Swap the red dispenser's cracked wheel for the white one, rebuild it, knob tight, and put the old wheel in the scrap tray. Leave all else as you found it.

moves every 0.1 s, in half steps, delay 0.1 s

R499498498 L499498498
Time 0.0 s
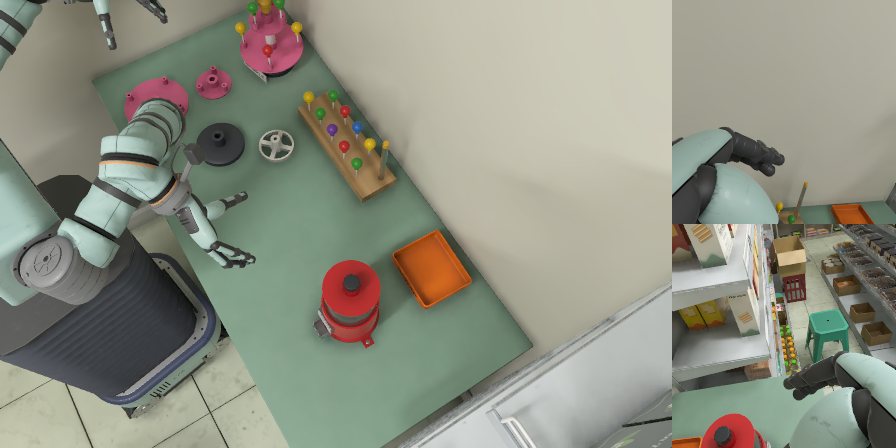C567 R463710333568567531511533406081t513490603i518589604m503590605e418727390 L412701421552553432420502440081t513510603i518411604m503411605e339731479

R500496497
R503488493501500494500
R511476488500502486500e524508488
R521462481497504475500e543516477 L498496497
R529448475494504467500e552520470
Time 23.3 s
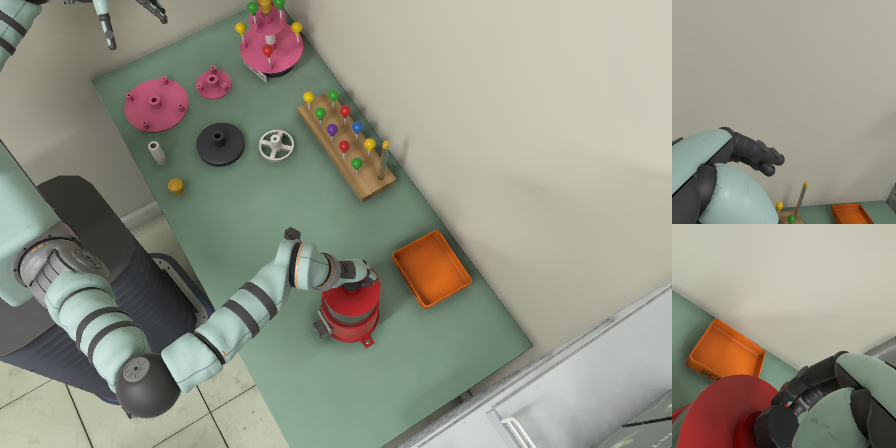C567 R505772331498600499600502507035t512516604i518564606m503564605e430718274 L412701421552553433420502440081t513510603i518411604m503411605e340731479

R502496496500614497500t501503500i499496500m500497500
R498496501499612498500t501505500i499494500m500495500
R496494505497602500500t501500500m500495500
R498492504494558499500t501505499i500497499m500499499e530498552
R498494501497508500500t502517496i500490497m500497499e506492513
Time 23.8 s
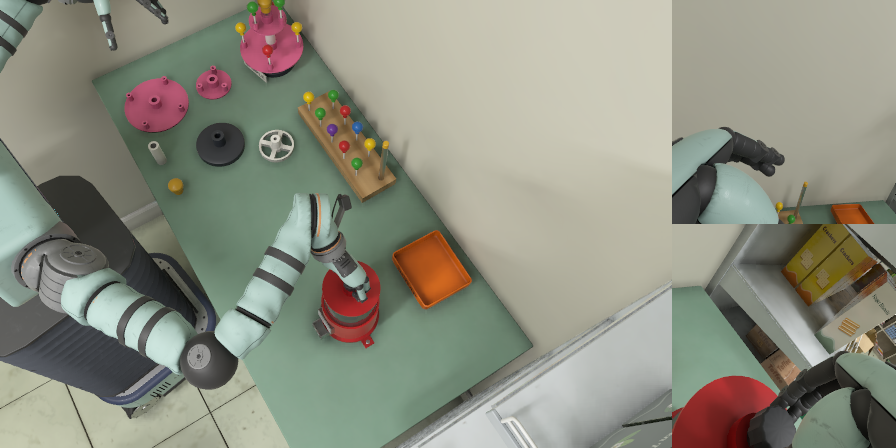C567 R506772330500600501565501424029t512517605i517559606m503560605e447737287 L412701421552553433420502440081t513510603i518411604m503411605e339731479

R494498499501454502500t503528491i500483494m501494497
R493498497501412502500t503528490i500483494m501492498
R495498496500392500500t502528489i499481493m500492497
R496498498500388500500
R496498501498386501500t500525491i498484495m500494498
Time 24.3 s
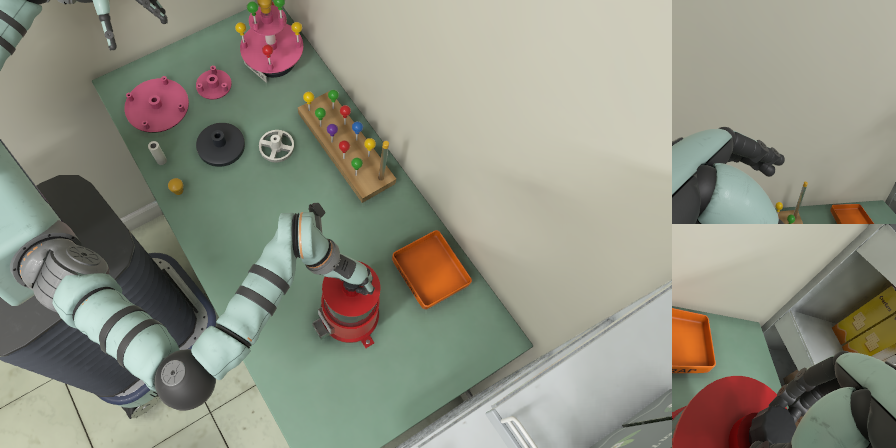C567 R506772331499600500596501472023t515522604i518558605m503558604e440731278 L412701421552553432420502440081t513510603i518411604m503411605e339731479

R493498500500386500500t499520493i499486496m501496499e448422488
R494498499502390499500t499516495i500489497m501496499
R498498497502394499500t500510498i500491498m501497500
R498496497502392499500t500508498i500492498m500497499
R498498497503396500500t500506499i500494499
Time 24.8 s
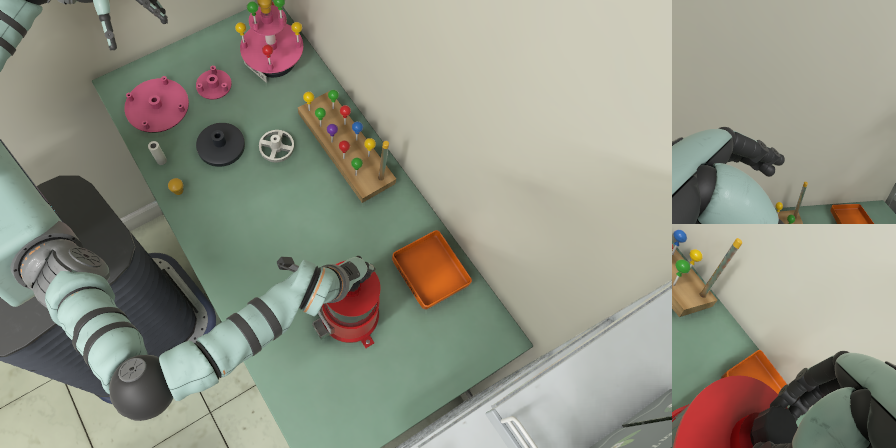C567 R505772331500600499573501568025t513522604i518559605m504560605e429717273 L412701421552553432420502440081t513510603i518411604m503411605e340731479

R497498500503432500500t500503499i500498499m500499499
R497496500502484499500t500501500i500501500m500501500
R497496500500542500500t499500499m500502500
R496498501498586501500t499499499i500502500m500502500
R497496502500602500500t500498500i500502500m500503500
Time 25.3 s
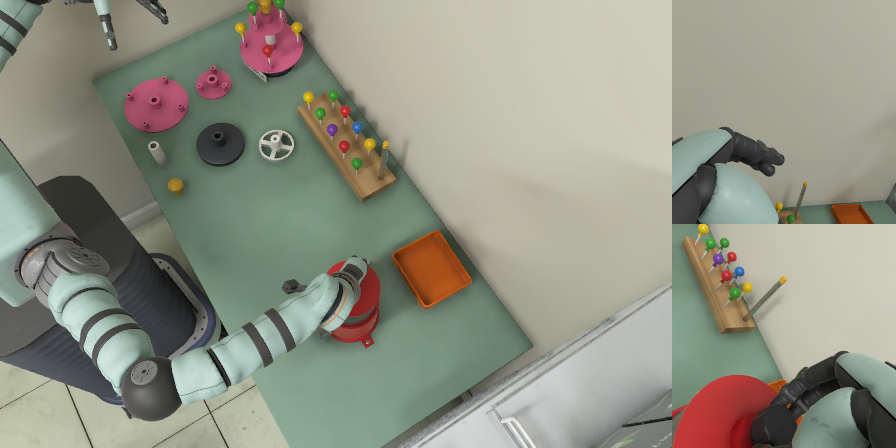C567 R505772330500600499561501579028t513520604i518561605m503561604e431720273 L412701421552553433420502440081t513510603i518411604m503411605e339731479

R497496502500606500500t500497500i500503500m500503500
R501496502500608500500
R504496499500610497500
R502496496500612497500t500498500i500499500
R500496497500614497500t500500501m500500501
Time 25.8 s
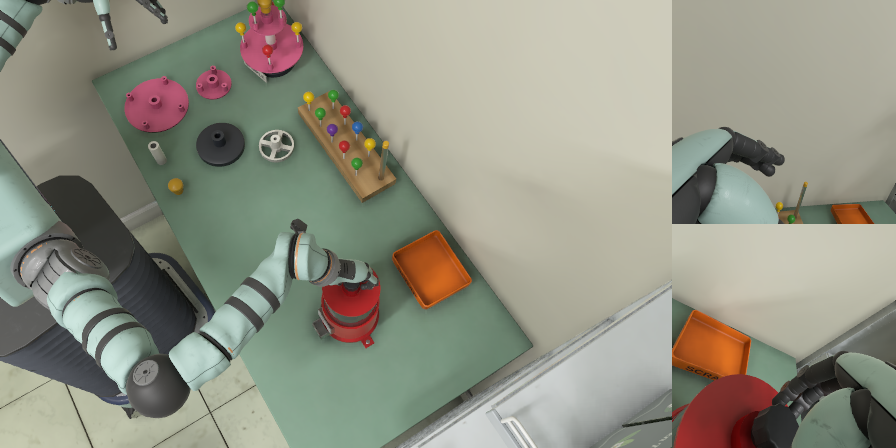C567 R505772331498600500600502501034t513517603i518564605m503564604e433722275 L412701421552553433420502440081t513510603i518411604m503411605e340731479

R500494500498610497500t500503501i500495500m500496501
R500494503496600498500e557532577 Le500502500
R498492504496566498500t500499500i500496500m500495500
R497492502497526500500t501503500i499499500m500499500
Rt502516496i499492498m500496498
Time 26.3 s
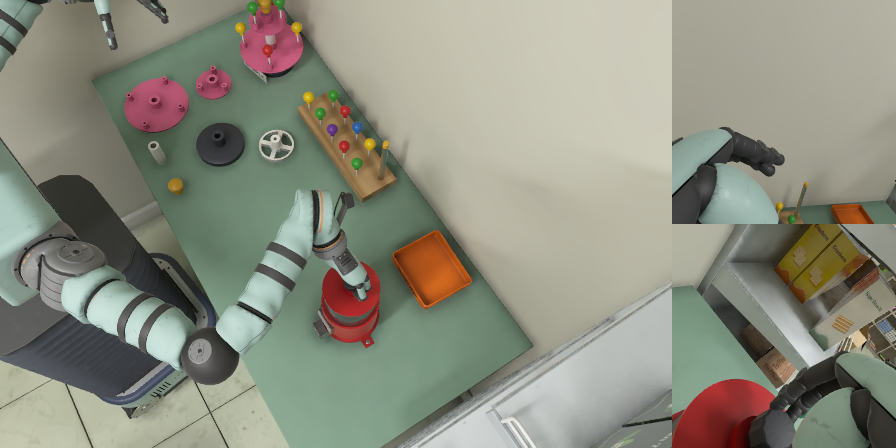C567 R506771330500600500562500422030t512517605i518559605m503560605e448736288 L412701421552553432420502440081t513510603i518411604m503411605e339731479

Rt503530490i499483495m501491497
R496498498500498500500t503530489i499481494m501491497
R496498498501464502500t503530488i499481493m500492497
R495500496501420502500t503528489i499483494
R495500496500394500500t502524491i500486495m500494498
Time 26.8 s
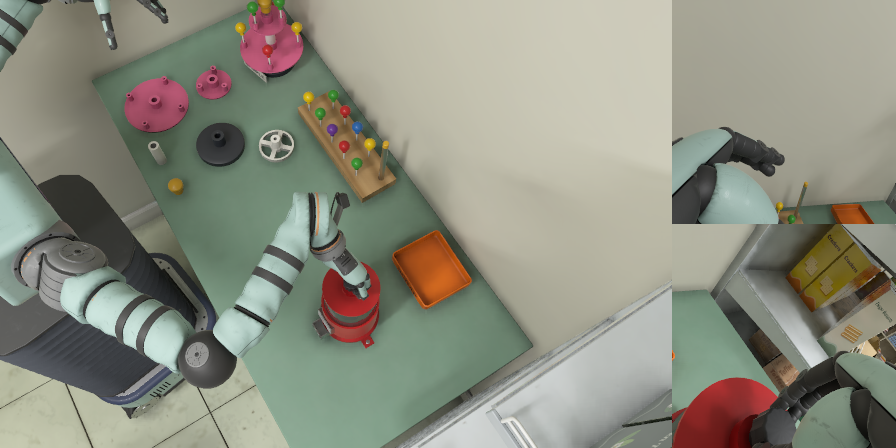C567 R506772331500600500568500427024t513521604i517557605m503558604e447736286 L412701421552553432420502440081t513510603i518411604m503411605e339731479

R493498497500386500500t500520494i500488497m501496499
R494500499498386501500t498515496i500491498m501498500
R496500501498386501500t496511497i500492498
R494500499500388500500t496508498i500493498m500497499
R496498498502392499500t498507498i500491498
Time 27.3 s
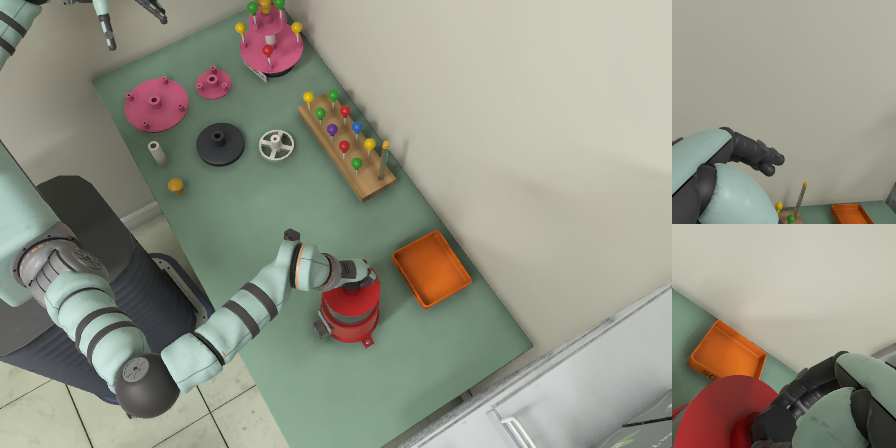C567 R505772331499600498595502531025t513522604i518559605m503560605e430717274 L412701421552553432420502440081t513510603i518411604m503411605e340731479

R498498497502392499500t500511498i500489498m500494499
R498498497503392500500t501515496i499488497m501494499
R498498497503424500500t500507499i500495499m500498500
R497498500502472499500t500500499i500501500m500501500
R497498500500530500500t499499500i500502500m500502500
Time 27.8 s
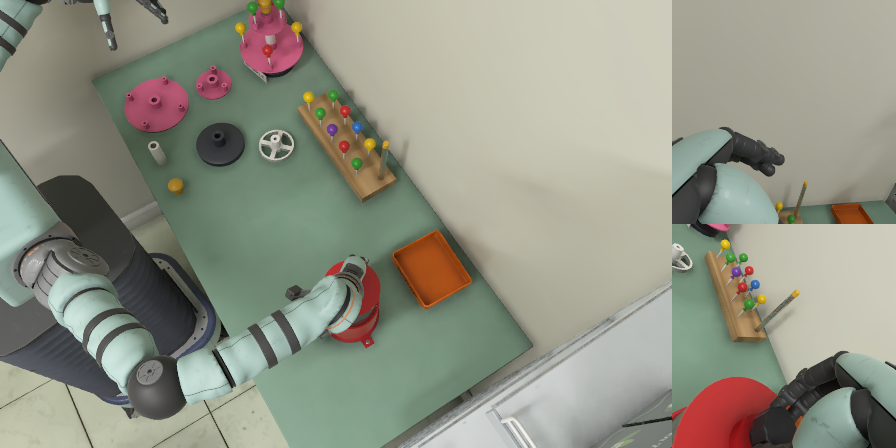C567 R505771330500600500544500590025t512521604i518558605m503559605e433722274 L412701421552553433420502440081t513510603i518411604m503411605e340731479

R497498500500580500500t499499500i500503500m500503500
R497498500499600498500t500498500i500503500m500503500
R497496502500602500500
R498496504500602500500
R501496502500606497500m500499500
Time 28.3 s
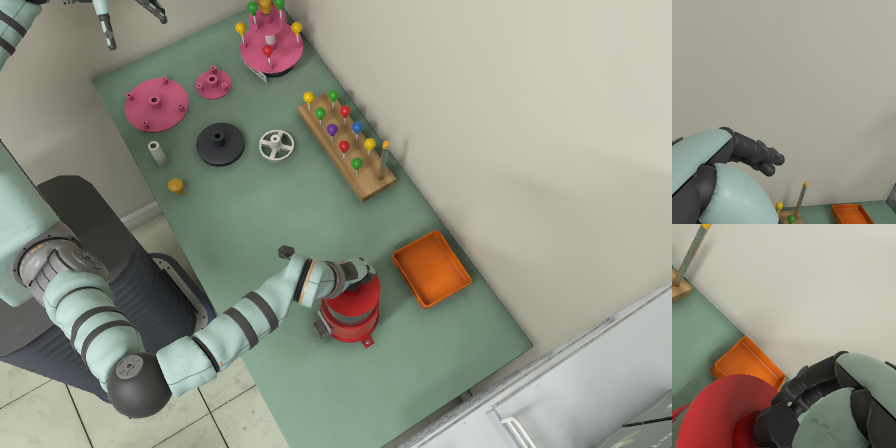C567 R505772331498600499593502537032t512518604i518563605m503563605e428715274 L412701421552553433420502440081t513510603i518411604m503411605e339731479

R503496498500612497500e562598515
R504494495500614497500t500498500i500499500m500499500
R500494500499614498500t501503500i499496500m500495500
R497496502497612500500t501499500
R498494504496582498500i500496500
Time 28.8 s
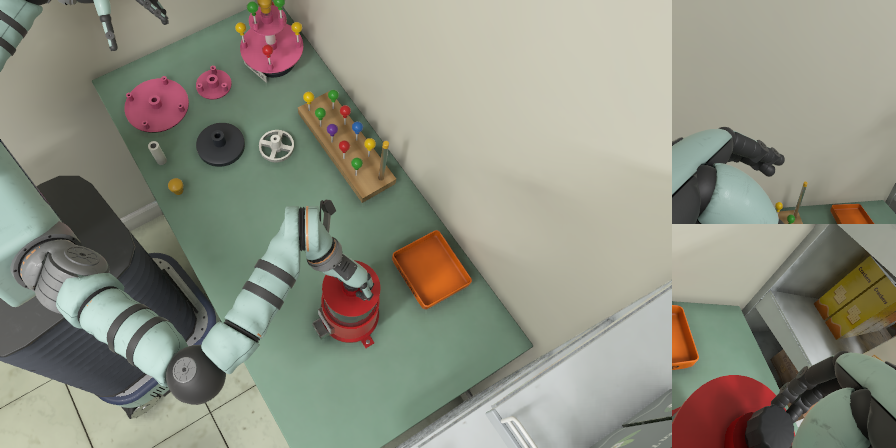C567 R506772330499600501578502437031t512517604i518561605m503560605e443735281 L412701421552553433420502440081t513510603i518411604m503411605e340731479

Rt502511498i500495499m500499499e516490533
R496496501498480501500t503528492i500485496m501493498
R493498497501430502500t505539482i499476490m501488495
R495496496501400502500t504537483m501487495
R496496498500388500500t503534485i499477491
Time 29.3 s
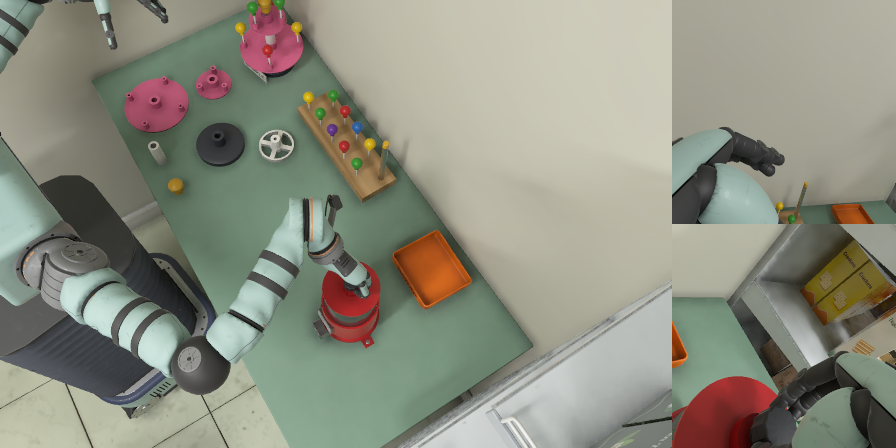C567 R506772331499600500577501436024t514521604i518557605m503558605e445734284 L412701421552553432420502440081t513510603i518411604m503411605e340731479

R494498499500386500500t501529488i499480493m500490496
R494498502500386500500t499524492i499484495m500493498
R494498499500388500500t498516496i498489497m500495499
R496496498502392499500t498511497i499492498m501496499
R498496497502394499500t498505499i500495499m501497499
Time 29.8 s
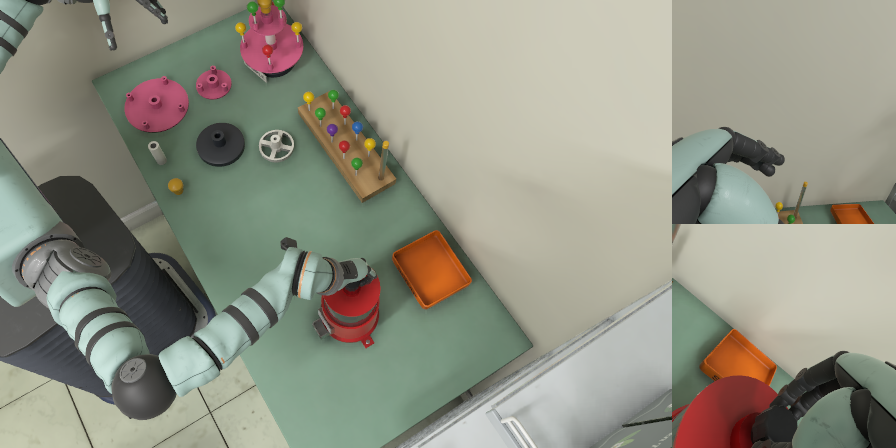C567 R505772331499600499594501535024t514522604i518558605m503559605e429717274 L412701421552553432420502440081t513510603i518411604m503411605e340731479

R498498497502392499500t498504499i500496499
R496496498503412500500t499502500i500498500m500499500
R497496500503456500500t500501500i500499500
R497498500500512500500t501500500i499500500m500501500
R496498501500566500500t500499500i500501500m500502500
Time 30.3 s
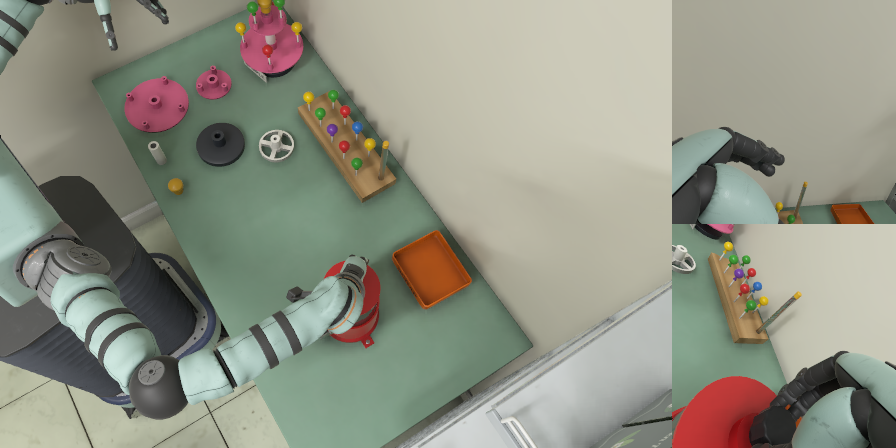C567 R505771330500600500542500591027t513520604i518559605m503559605e433723274 L413701421552553433420502440081t513510603i518411604m503411605e340731479

R496496501500598500500t500499500i500502500m500502500
R497496502500606500500t500498500i500502500m500502500
R500496503500606500500t500497500i499503500m500503500
R500496500500610497500m499503500
R502496499500612497500t500497500i500501500m500502500
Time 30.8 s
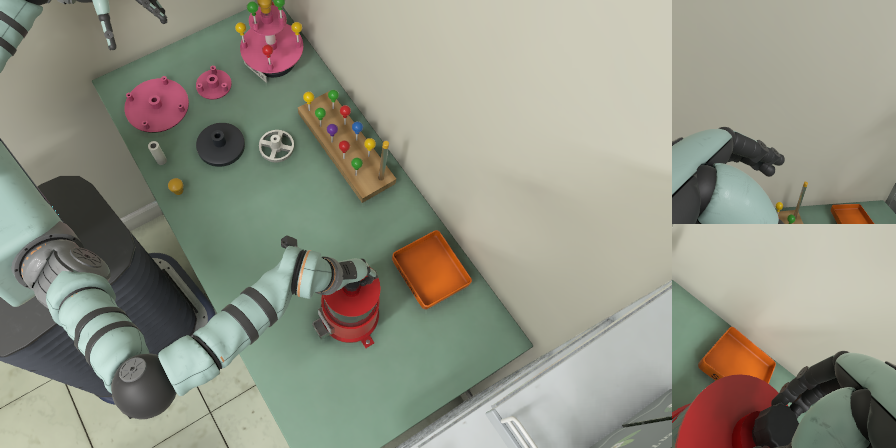C567 R505772331498600499598502522033t513518604i518563605m503563605e429717274 L412701421552553433420502440081t513510603i518411604m503411605e340731479

R502496496500612497500i500499500m500499500e570592534
R500496497499612498500t499505500i500495500m501495500
R497494502497612500500t499505500i500495500m501495500
R498494504497592500500t500502500i500495500m500495500
R499494506496544498500t502508498i500496499m500498499e522500538
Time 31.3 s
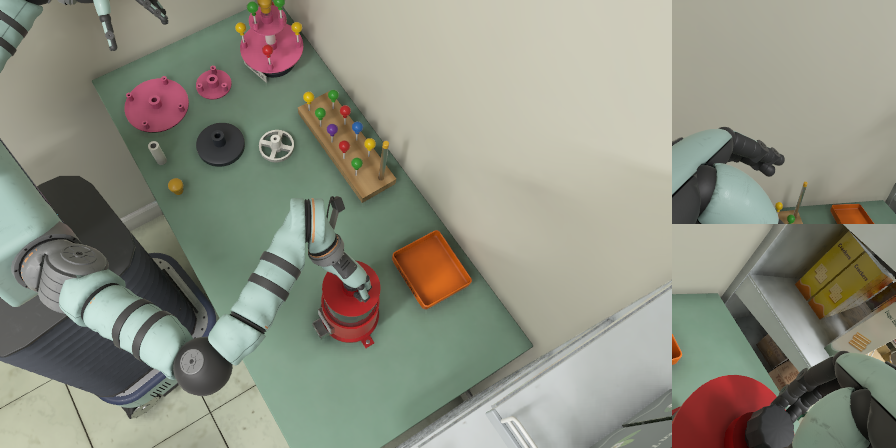C567 R506772330499600501568501427030t511518605i517559605m503560605e445735284 L412701421552553433420502440081t513510603i518411604m503411605e340731479

R496496501497492500500t503520495i500489497m500495498
R493498497501440502500t504528490i500483494m500493497
R495498496501404502500e453472437
R496498498500390500500t501526491i499482494m501492498
R496498501500386500500t500525491i498483494
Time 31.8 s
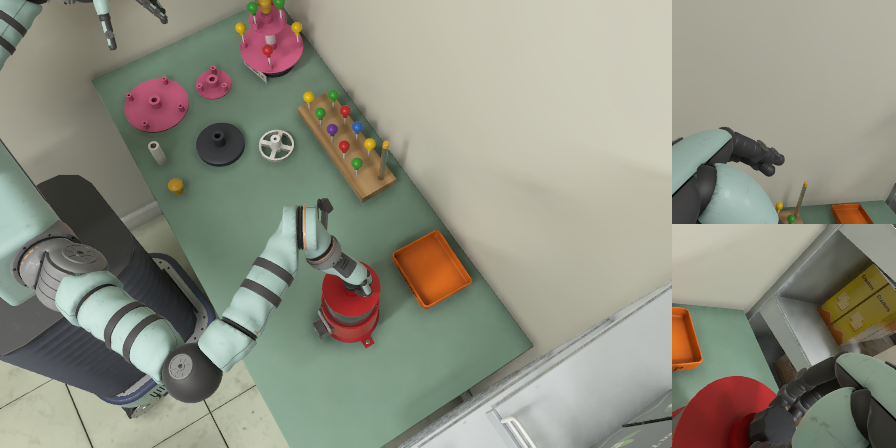C567 R506772331499600500591501458024t515521604i519558605m503558604e442732281 L412701421552553432420502440081t513510603i518411604m503411605e339731479

R494498502500384500500t499522493i498485496m501493498
R494498499500388500500t499518495i499487497m500495499
R494498499500392500500t499513497i500490498m500496499
R496498498502392499500t499509498i500492498m500497499
R498498497503392500500t500506498i500493498
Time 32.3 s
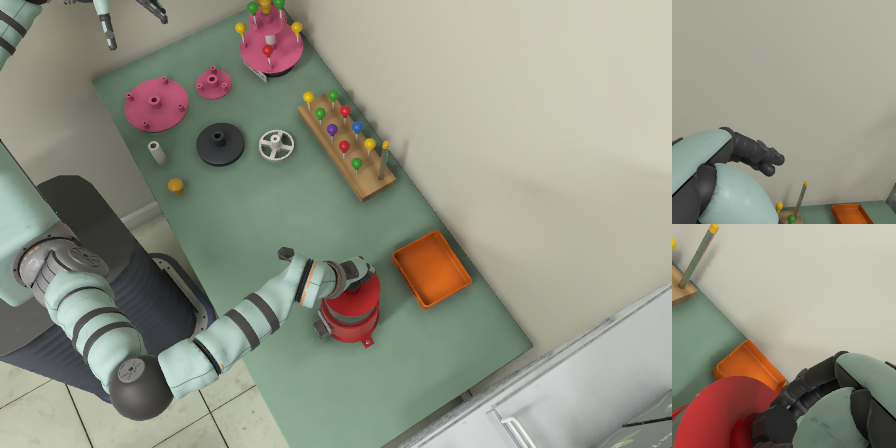C567 R505771331500600498582501557025t512522604i518559605m503559605e429716273 L412701421552553432420502440081t513510603i518411604m503411605e339731479

R498498497503404500500t500504499i500496499m500498499
R497498500503446500500t500501500i500499500m500499500
R497496500502502499500t500501500i500501500m500501500
R496496501500558500500t499500500i500502500m500502500
R496498501498594501500t499499500i500502500m500503500
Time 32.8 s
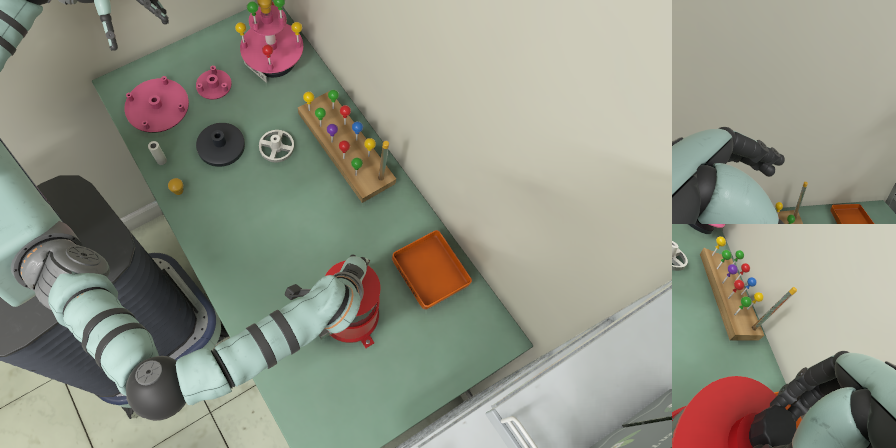C567 R505771330501600500546500589027t513520604i518560605m503560605e432721274 L413701421552553433420502440081t513510603i518411604m503411605e339731479

R497498502500604500500t500498500i500502500m500503500
R500496503502604499500t500496500i499503500m500504500
R501496502500608497500t500497500i499503500
R502494499500612497500t500497500i500501500m500500501
R503494498500614497500i500499500m500498500e566588532
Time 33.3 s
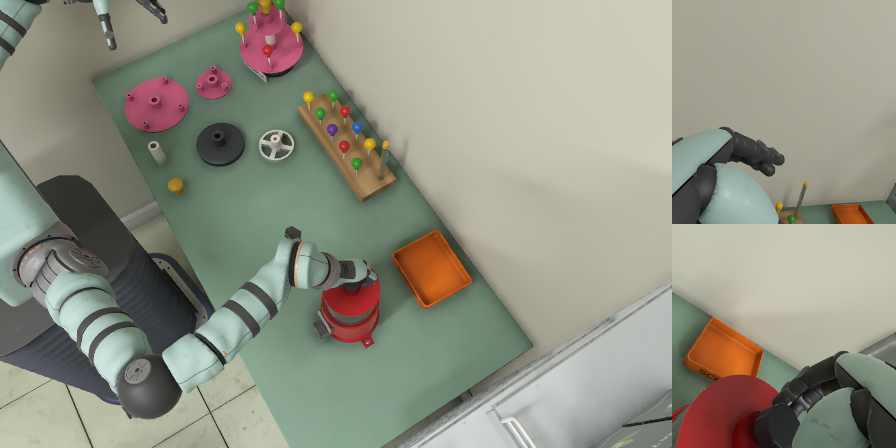C567 R505772331499600499600501505035t512517604i518564605m503565605e431718274 L412701421552553433420502440081t513510603i518411604m503411605e339731479

R502494496499612498500t501504500i500497500m500497500
R498494501497608500500i500495500m500494500
R497494502497594500500i500495500
R498494504496554498500t501501500i500499500m501500500
Rt502512497i500494498m500498498
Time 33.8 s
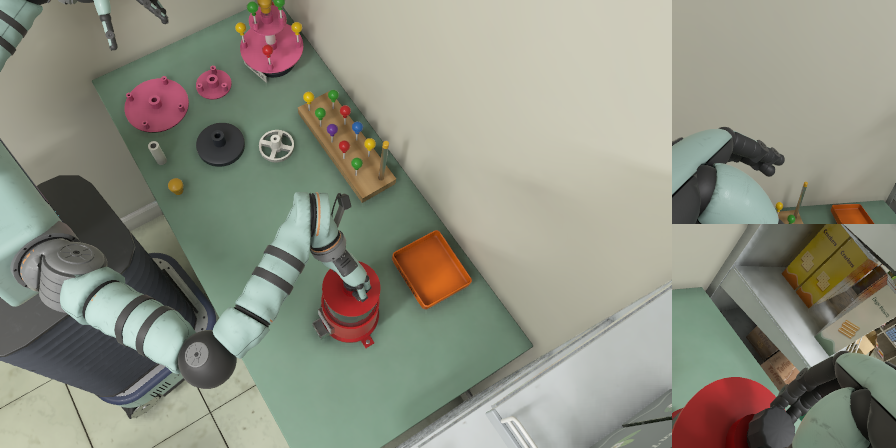C567 R506771330500600500563500422029t512518604i518559605m503559605e447735287 L412701421552553433420502440081t513510603i518411604m503411605e339731479

Rt503524493i499486496m500494498
Rt503528490i499483495m500492497
R496496498500490500500t503531487i499481493m500491497
R495498496501452502500
R495498496501410502500t503530488i500481493m501490497
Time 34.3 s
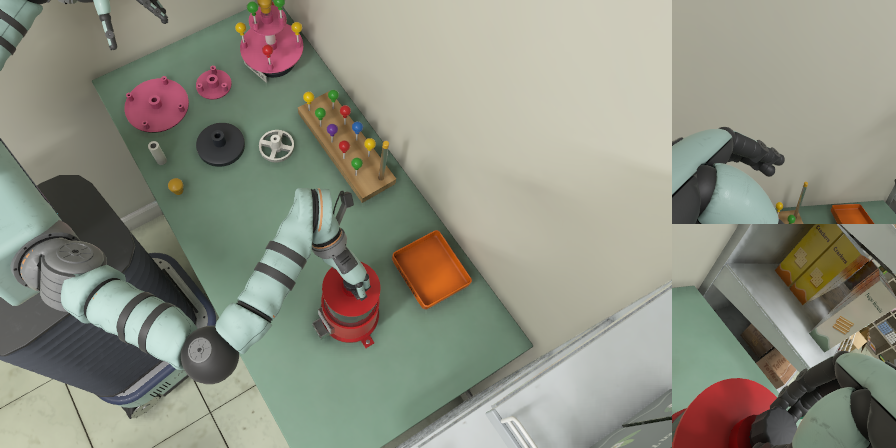C567 R506771331500600500563500422024t513521604i517557605m503558604e448735288 L412701421552553433420502440081t513510603i518411604m503411605e339731479

R495498496500392500500t502526491i500483495m501492498
R495498496498388501500t500521493i500486496m501494498
R494500499498384501500t499516496i499490498m501496499
R496500501500386500500t498511497i499492498m500497499
R496498498501390502500t498507499i499494499m500497500
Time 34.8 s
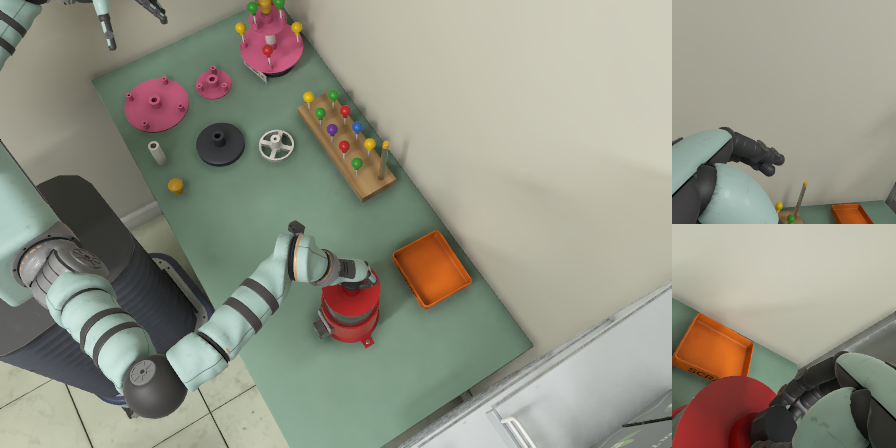C567 R505771331499600499599501516024t513522604i519559605m504559605e432720274 L412701421552553432420502440081t513510603i518411604m503411605e339731479

R498498497502392499500t499504499i499496499m500498500
R498498497502392499500t500507498i499493498m501496499
R498498497502398499500t500507498i499494499
R497498500503438500500t500503500i500498500m500499500
R497498500502488499500t499500500i500501500m500501500
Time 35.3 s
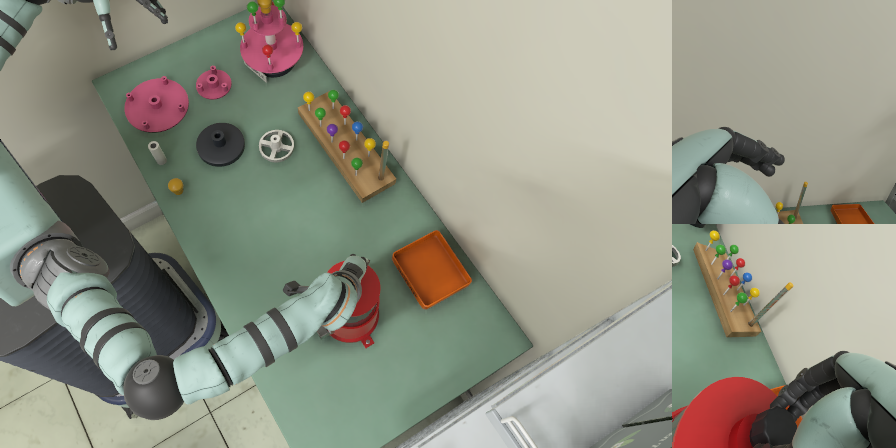C567 R505771330500600500545500590026t513521604i518558605m504559605e432721274 L412701421552553432420502440081t513510603i518411604m503411605e339731479

R497498500500546500500t499499500i500502500m499502500
R497498500500590500500t499499500i500502500m500503500
R496496501500604500500t500498500i500502500m500503500
R497496502500604500500t500497500i500503500m500503500
R501496502500606500500m500501500
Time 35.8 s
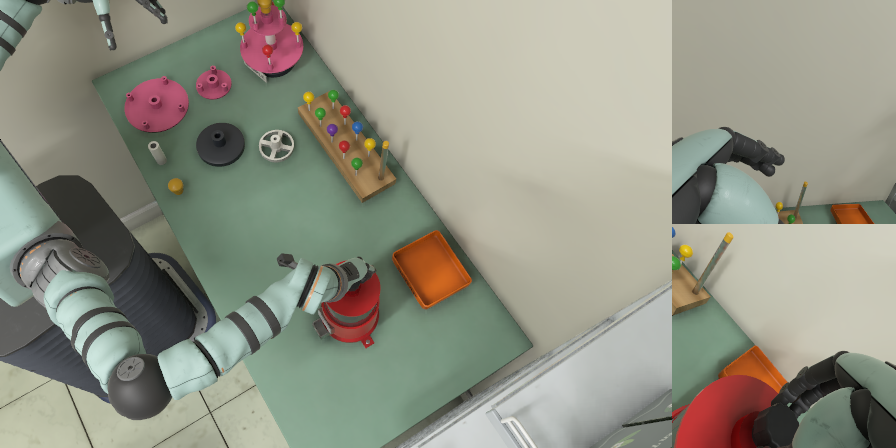C567 R505772331499600499588502548031t512519604i518562605m503563605e428715273 L412701421552553433420502440081t513510603i518411604m503411605e339731479

R503496500500612497500
R502496496500614497500t500498500i500499500e566600524
R502494496500614497500t501502500i500498500m500498500
R500494500499612498500t501505500i500495500m500495500
R497494502497604500500i500495500
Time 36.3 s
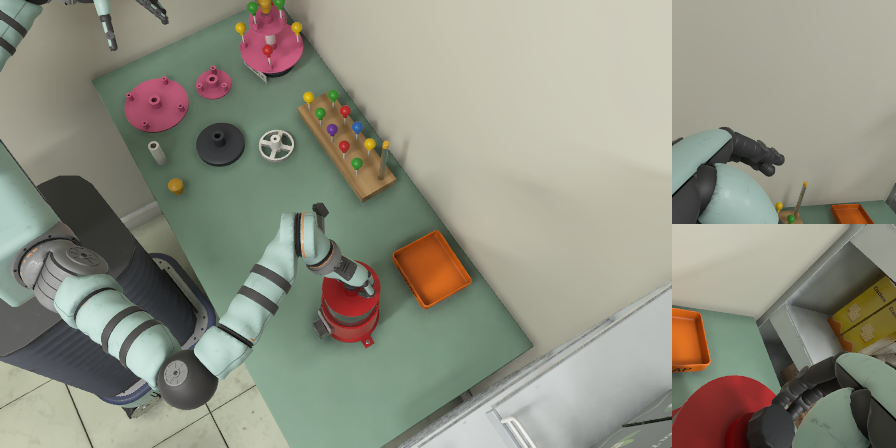C567 R506772330499600502585502448033t512517604i518563605m503562605e441732279 L413701421552553433420502440081t513510603i518411604m503411605e340731479

R496494505494564499500t501501500i499500500m500501500e531502554
R498494504496514498500t502510498i500495499m500499499
R496498498498458501500t503522493i499488496m500495498
R495500496500414503500t504534486i499478492m501488496
R495496496501394502500t503534485i499478492m501489496
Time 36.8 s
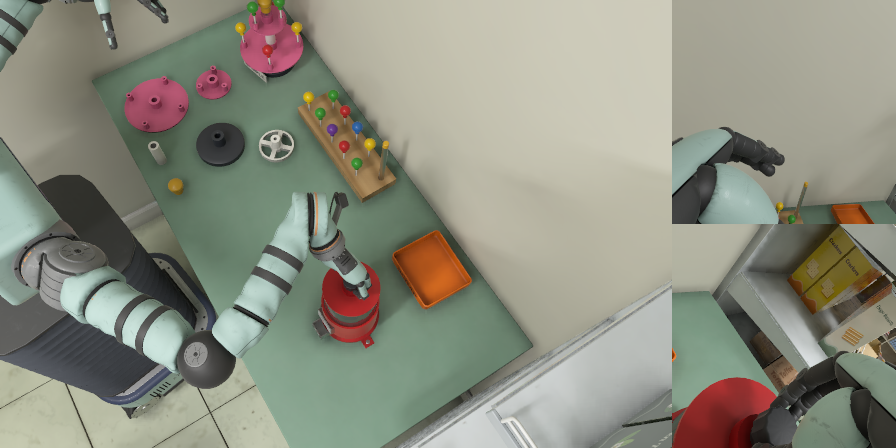C567 R506772331499600500576500435024t514521604i517558605m503559604e446735286 L412701421552553432420502440081t513510603i518411604m503411605e339731479

R495496496500388500500t501532486m501490497
R494498499500386500500t500530487i500480493m500491497
R494498499500386500500t498525490i500483495m500492498
R496498498501390502500t498520493i500486496m501494498
R498496497502394499500t498514496i500489498m501495499
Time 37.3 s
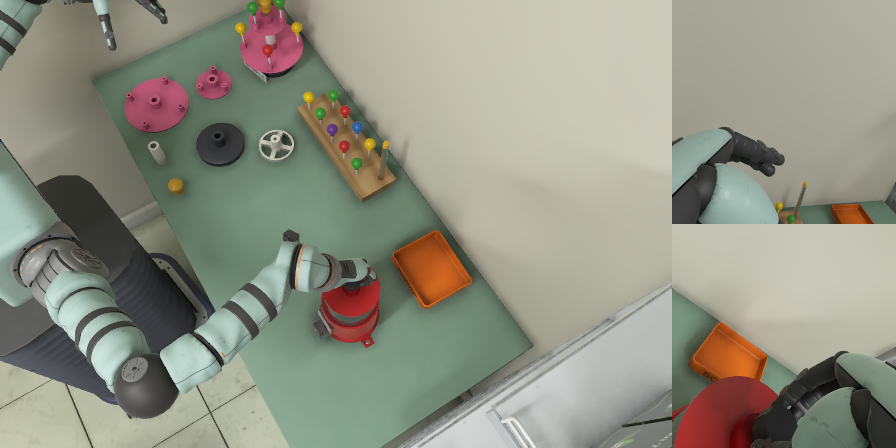C567 R505771331499600499595501532023t514523604i517559605m503559605e430717274 L412701421552553432420502440081t513510603i518411604m503411605e340731479

R498496497502392499500t498509498i500492499m501496500
R498496497503394500500t498508499i500494499m500497500
R497496500503428500500t499504499i500497499m500499499
R497498500502476499500t500501499i500500499m500500499
R497498500500536500500t500500499i500502500m500501500
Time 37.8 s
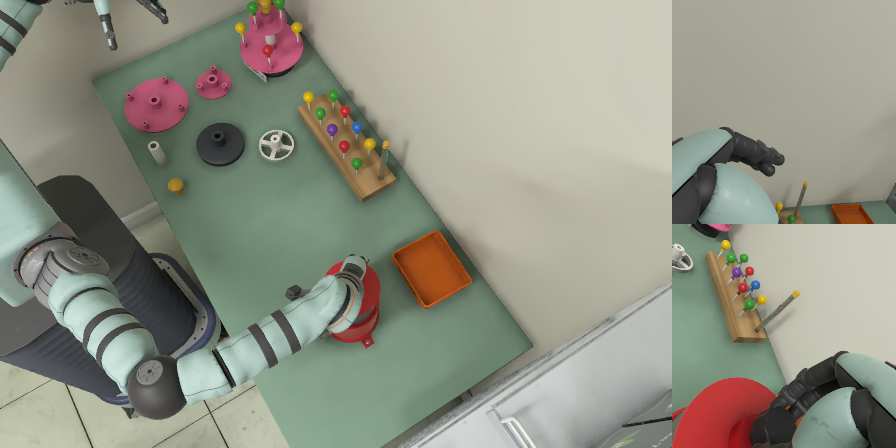C567 R505771330500600500542500591026t514521604i518559605m503559605e433722274 L412701421552553433420502440081t513510603i518411604m503411605e340731479

R497496500500584500500t500499499m500502500
R496496501500602500500t500499500i499502500m500503500
R497496502500604500500t500497500i499503500m500504500e497492502
R501496502500606500500
R503496500500612497500i500502500
